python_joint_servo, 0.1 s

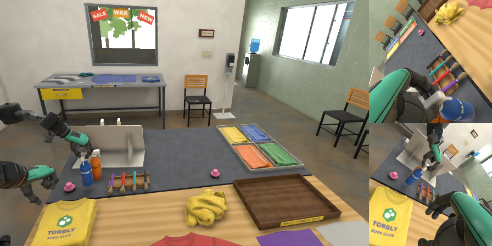R joints 67 107 -45 94 135 -77 -59, 392 -483 303, 15 4 -99, 63 76 13, 44, tips 15 17 124, 24 76 126, 6 77 125, -10 40 66, -21 39 60. L joints 103 -8 -85 62 62 -75 45, 569 -178 215, 6 13 -99, -91 42 0, 12, tips 16 -35 123, 24 -62 125, 6 -62 124, -10 -43 56, -22 -42 51. Torso joints 243. Base. Camera 421 -1167 806, 55 72 -41, 80 -59 4
right.servo_j([1.172, 1.870, -0.783, 1.643, 2.357, -1.345, -1.037])
right.gripper.move(0.044)
right.move_thumb(0.015, 0.017, 0.124)
right.move_index(0.024, 0.076, 0.126)
right.move_middle(0.006, 0.077, 0.125)
right.move_ring(-0.010, 0.040, 0.066)
right.move_little(-0.021, 0.039, 0.060)
left.servo_j([1.804, -0.139, -1.492, 1.075, 1.084, -1.311, 0.787])
left.gripper.move(0.012)
left.move_thumb(0.016, -0.035, 0.123)
left.move_index(0.024, -0.062, 0.125)
left.move_middle(0.006, -0.062, 0.124)
left.move_ring(-0.010, -0.043, 0.056)
left.move_little(-0.022, -0.042, 0.051)
torso.move(0.243)
base.move(0.000, 0.000, 0.000)

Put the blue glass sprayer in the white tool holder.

right.servo_j([1.172, 1.871, -0.784, 1.644, 2.358, -1.344, -1.037])
right.move_thumb(0.015, 0.018, 0.124)
left.servo_j([1.848, -0.076, -1.523, 1.184, 1.135, -1.320, 0.829])
left.gripper.move(0.000)
left.move_thumb(0.019, -0.062, 0.110)
left.move_index(0.021, -0.048, 0.119)
left.move_middle(0.005, -0.049, 0.118)
left.move_ring(-0.010, -0.044, 0.055)
